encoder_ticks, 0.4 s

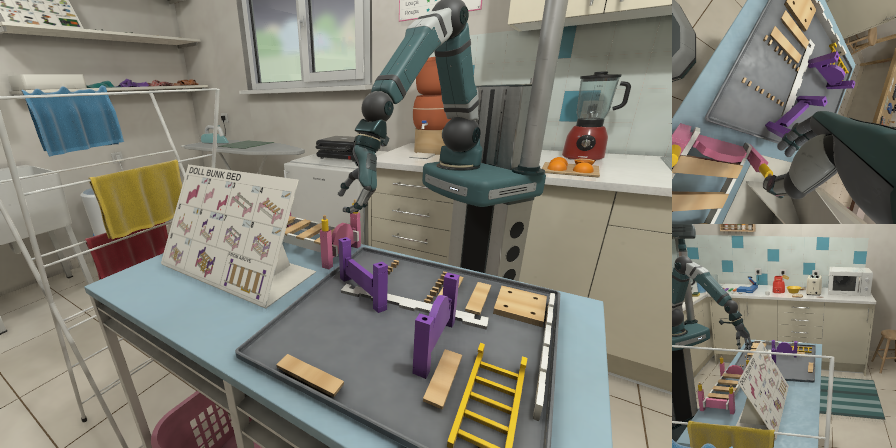R joints -21 15 117 23 -85, 531 149 189, 49 -45 -75, 1 86 -52, 42, tips 15 18 124, 21 75 125, 4 76 126. Torso joints 637. Base. Camera 850 930 462, -32 -87 -37, -93 36 -4
1805,2215,3383,2309,1082,42,15,18,124,21,75,125,4,76,126,637,0,0,2048

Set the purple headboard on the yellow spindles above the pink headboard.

1739,2235,3355,2361,955,42,15,18,124,21,75,125,4,76,126,637,0,0,2048
